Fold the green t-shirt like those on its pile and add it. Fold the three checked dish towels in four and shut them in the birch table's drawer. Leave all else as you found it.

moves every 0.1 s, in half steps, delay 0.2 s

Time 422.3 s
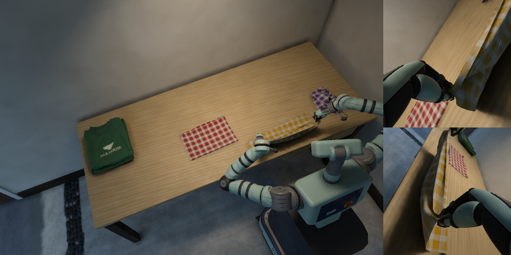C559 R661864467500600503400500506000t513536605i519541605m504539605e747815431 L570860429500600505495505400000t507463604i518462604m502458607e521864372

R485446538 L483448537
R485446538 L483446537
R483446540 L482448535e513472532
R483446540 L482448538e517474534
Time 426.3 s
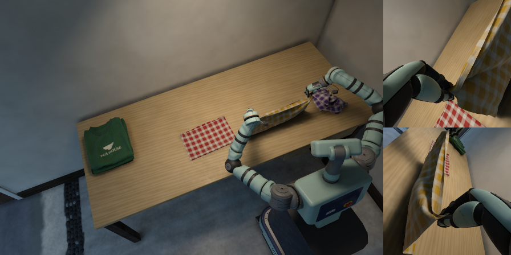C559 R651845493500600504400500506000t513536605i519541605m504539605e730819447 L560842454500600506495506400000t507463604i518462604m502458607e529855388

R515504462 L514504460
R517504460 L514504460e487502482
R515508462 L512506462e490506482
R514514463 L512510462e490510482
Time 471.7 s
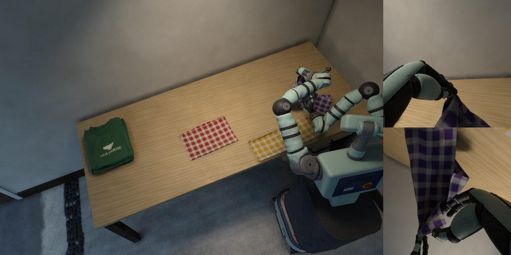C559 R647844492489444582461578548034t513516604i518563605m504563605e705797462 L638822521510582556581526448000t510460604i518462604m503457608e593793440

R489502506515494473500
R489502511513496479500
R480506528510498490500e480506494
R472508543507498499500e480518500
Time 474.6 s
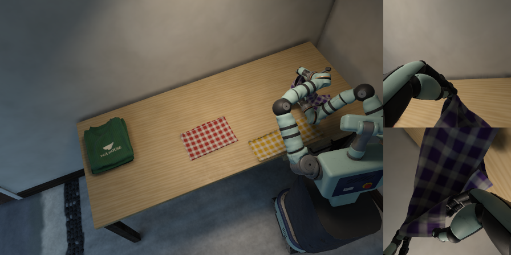C559 R637842508471436571476577560034t513516604i518563605m504563605e700797460 L638822521510582556581526448000t510460604i518462604m503457608e593793440

R501482499
hold
hold
hold
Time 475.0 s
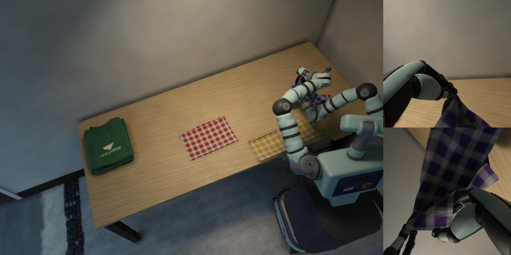C559 R637839508471436571476577559034t513516604i518563605m504563605e701795459 L638822521510582556581526448000t510460604i518462604m503457608e593793440

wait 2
Rt500503500i500498500m500498500
Rt500505500i500496500m500496500
Rm500496500
Rt500504500i500496500m500496500
Rt500504500i500496500m500495500
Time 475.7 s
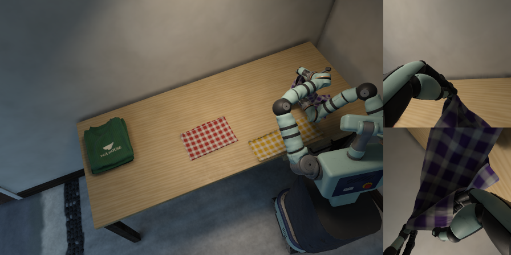C559 R637839508471436571476577559028t513519604i518560605m504560605e701795459 L638822521510582556581526448000t510460604i518462604m503457608e593793440

Rt500504500i500496500
Rt500504500i500496500m500495500
Rt500504500i500496500m500495500
Rt500504500i500496500m500495500
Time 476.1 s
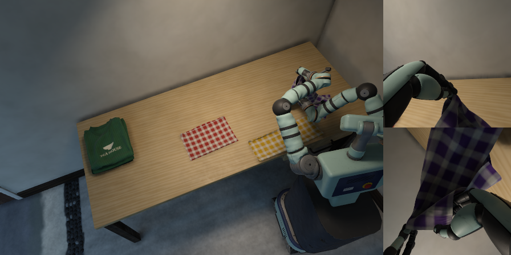C559 R637839508471436571476577559019t513524604i518555605m504555605e701795459 L638822521510582556581526448000t510460604i518462604m503457608e593793440

Rt500504500i500496500m500495500
Rt500504500i500496500m500495500
Rt500504500i500496500m500495500
Rt500504500i500496500m500495500
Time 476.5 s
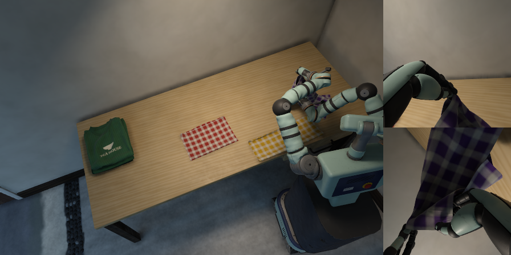C559 R637839508471436571476577559009t513529604i518551605m504549605e701795459 L638822521510582556581526448000t510460604i518462604m503457608e593793440

Rt499505500i500495500m500495500
Rt499505500i500495500m500495500
Rt500505500i500495500m500495500
Rt500507499i500494499m500495499
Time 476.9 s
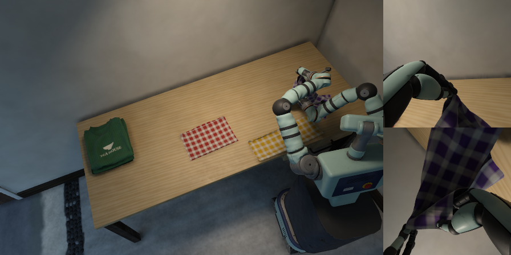C559 R637839508471436571476577559000t513533605i518546606m504543606e701795459 L638822521510582556581526448000t510460604i518462604m503457608e593793440

Rt500505499i500493498
Rt501512496i499493497m500495497
Rt502524491i498487494m501491495
Rt504534483i497481490m501487492
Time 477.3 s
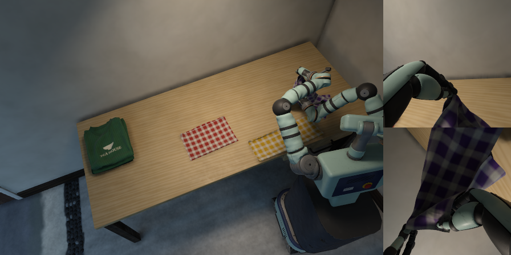C559 R637839508471436571476577559000t512532606i519543606m503542607e701795459 L638822521510582556581526448000t510460604i518462604m503457608e593793440

Rt505535482i496481490m501486492
Ri495483491
Ri497482490
Rt505534482i497481490
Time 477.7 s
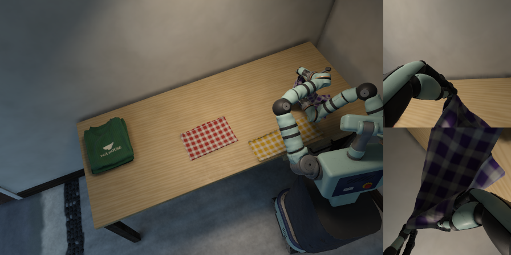C559 R637839508471436571476577559000t512534605i518540605m503543607e701795459 L638822521510582556581526448000t510460604i518462604m503457608e593793440

hold
hold
hold
Rt505535482m502485492
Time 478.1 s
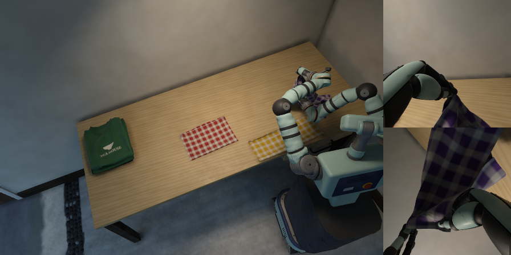C559 R637839508471436571476577559000t512534605i518540605m503543607e701795459 L638822521510582556581526448000t510460604i518462604m503457608e593793440

hold
hold
Ri497481489
hold
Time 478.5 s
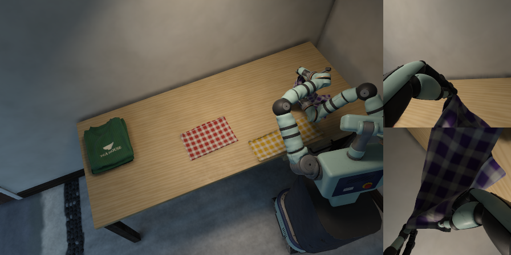C559 R637839508471436571476577559000t512535605i518540605m502542607e701795459 L638822521510582556581526448000t510460604i518462604m503457608e593793440

hold
Ri497480489
hold
hold
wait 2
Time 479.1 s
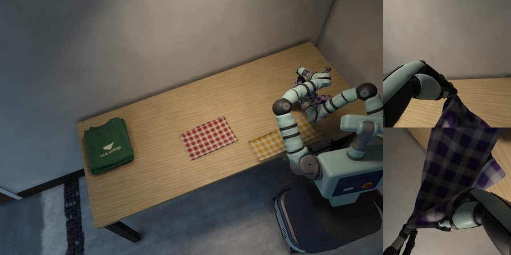C559 R637839508471436571476577559000t512536605i518541605m502543607e701795459 L638822521510582556581526448000t510460604i518462604m503457608e593793440

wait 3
Lt506475486i497516491m501513491
Lt504493496i499501499m500499498
Lt503516501i500482502m500485498
Lt503524502i500477502m500481499
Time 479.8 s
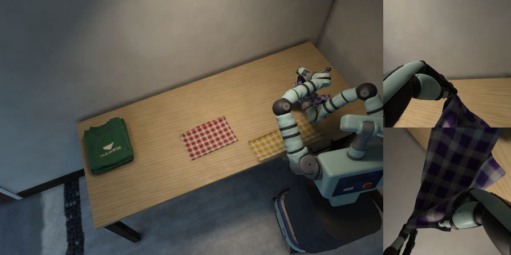C559 R637839508471436571476577559000t512536605i518541605m502543607e701795459 L638822521510582556581526448000t510459604i518462604m504457608e593793440

Lt504530501i500472500m501485497
Lt503522499i499481498m500489498
Lt500509499i500492499m500495499
Lt500502500i500499501
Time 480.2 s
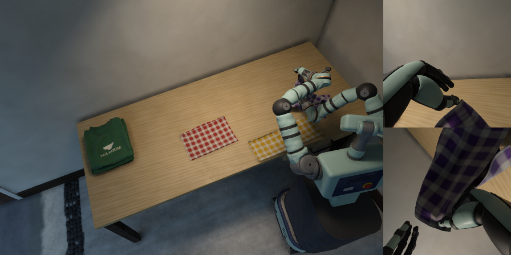C559 R637839508471436571476577559000t512536605i518541605m502543607e701795459 L638822521510582556581526448033t513483605i518438605m504438606e593793440

Lt499499500
hold
Lt500499500i500501500
L500494497
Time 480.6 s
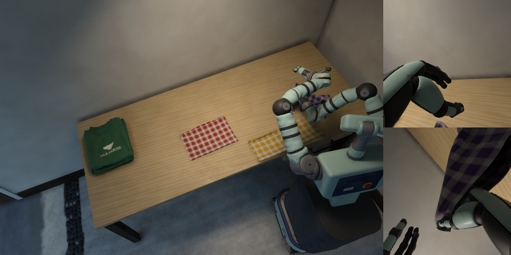C559 R637839508471436571476577559000t512536605i518541605m502543607e701795459 L638822521510582556581526448041t513488604i518434605m504434605e593793440

hold
L499492496
L496486493499504501500
L489476492493512504500
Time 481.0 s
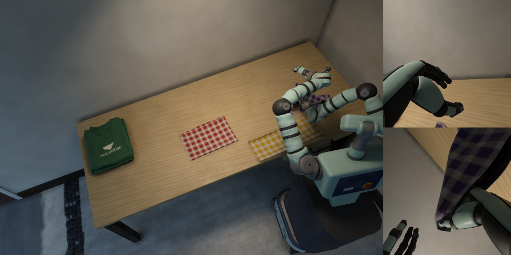C559 R637839508471436571476577559000t512536605i518541605m502543607e701795459 L638822521510582556581526448040t513487604i518434605m504434605e593793440

L479468487489518509500
L470466482487518510500
R501496499499498499500 L463474475489520511500
R504492499494494497500 L459486471493526513500
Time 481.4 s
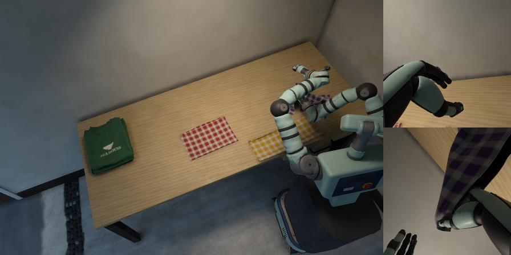C559 R637839508471436571476577559000t512536605i518541605m502543607e701795459 L634817519511586550575526439040t513487604i518434605m504434605e587792436

R504486499490492496500 L455496466494530514500
R504482499489492494500e517470489 L450500462494530514500
R506478500489492494500e520470489 L447502459494530514500
R504476501490490496500e524472490 L447502457494530514500
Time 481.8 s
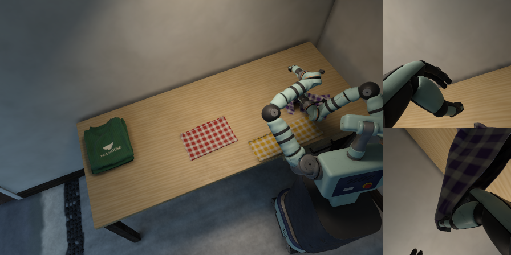C559 R637838508466440573475580554000t512536605i518541605m502543607e704790457 L625815513512589543558529424040t513487604i518434605m504434605e573794429

R506474503490490496500 L453504459494530514500
R504476501490490496500 L462506468494528511500
R503478500487490502500 L470504473496524510500
R503478500483490514500 L477504478499518507500
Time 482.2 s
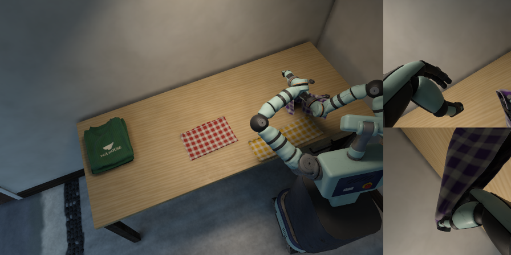C559 R637833509459448574475585546000t512536605i518541605m502543607e710783455 L613817504511592537536531412040t513487604i518434605m504434605e560799418

R503480500482488524500 L483504480500512506500
R503482500480488526500 L484504482501508504500
R501482499480488526500 L486506483500508503500
R501484499482488524500 L487506485500510503500
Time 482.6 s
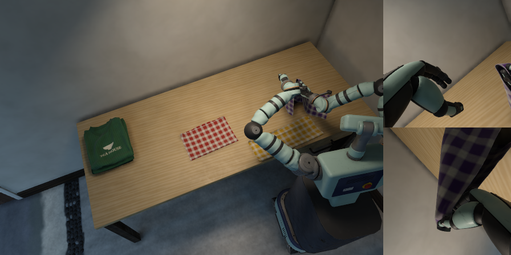C559 R637830510458452577461586532000t512536605i518541605m502543607e718783456 L608819499511593535523532408040t513487604i518434605m504434605e554802411

R501486499486490520500 L490506487501508501500
hold
R503494497497498503500
hold
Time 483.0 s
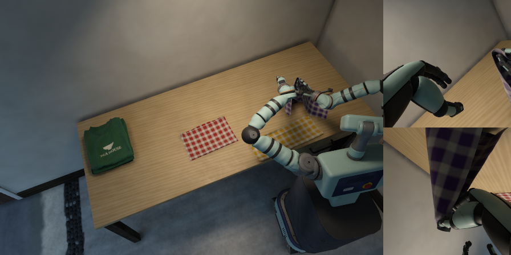C559 R637827510460456580446582518000t512536605i518541605m502543607e725784459 L605821497512593536517534407040t513487604i518434605m504434605e552803408

hold
hold
hold
L504496499
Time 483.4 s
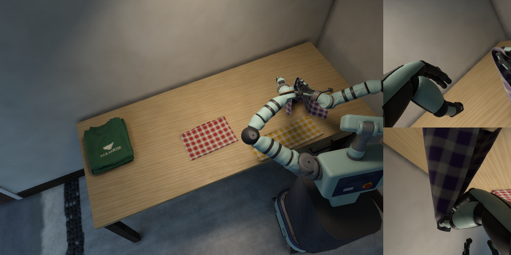C559 R637827510459456580446582517000t512536605i518541605m502543607e725784459 L605821497512593536517533407040t513487604i518434605m504434605e552803408

L506496500
hold
hold
hold
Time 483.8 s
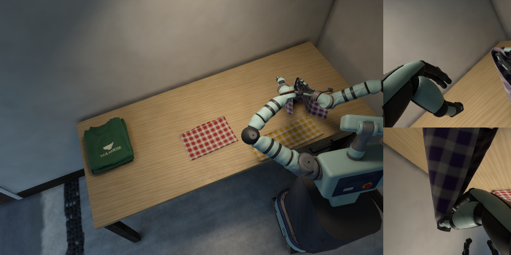C559 R637827510459456580446582517000t512536605i518541605m502543607e725784459 L605820497512593535517533407040t513487604i518434605m504434605e552803408

hold
R501492499493496510500 L497502492500504503500
R501486499485490521500 L491506489501508504500
R503484500480488526500e534518514 L490508487503510503500
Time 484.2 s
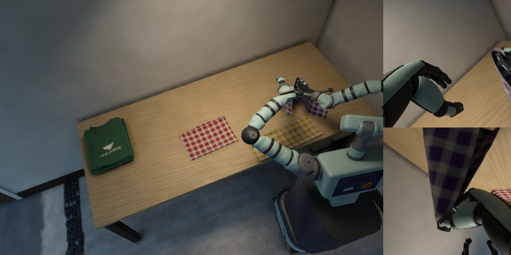C559 R637827510459456580445582517000t512536605i518541605m502543607e726785459 L605821497512593535517533407040t513487604i518434605m504434605e551804407

R503482500480488526500 L490508487501510501500
R501482499482488524500 L490508487500510503500
R503484500480488526500 L493510487501510504500
R501482501480488526500 L491510489501510504500
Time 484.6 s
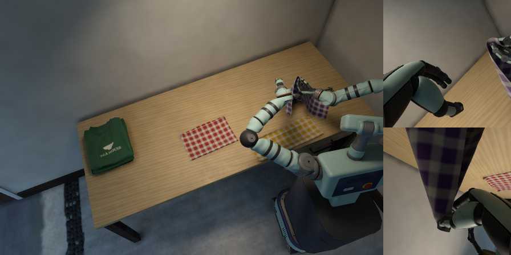C559 R637824510460461583430571500000t512536605i518541605m502542607e734789462 L602823494513593536509535407040t513487604i518434605m504434605e549805403

R500482500480488526500 L493510490500510503500
R501480499482488524500 L491510489501510501500
R503478500482488524500 L493512487503510503500
R501478501482488527500 L491512486501508504500
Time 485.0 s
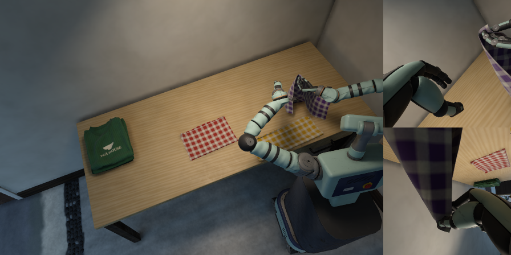C559 R637821511460466585418555484000t512536605i518541605m502542607e740795465 L600826492513593535501536407040t513487604i518434605m504434605e547807398

R500478500482488527500 L491512486500508503500
R500476500482488524500 L493512487500510503500
R501474501482488524500 L491514486501510504500
R501472501479488521500 L490514485503510503500
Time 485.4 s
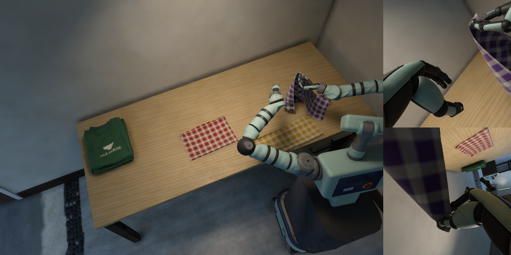C559 R636817511458472586411533468000t512536605i518541605m502542607e745803467 L598830490513593536493537407040t513487604i518434605m504434605e545808394

R501470501477488517500 L489514483503510503500
R499462504475488509500 L489516480504510504500
R497454506472488500500 L489522477504510504500
R496446507470488496500 L487524476504510504500
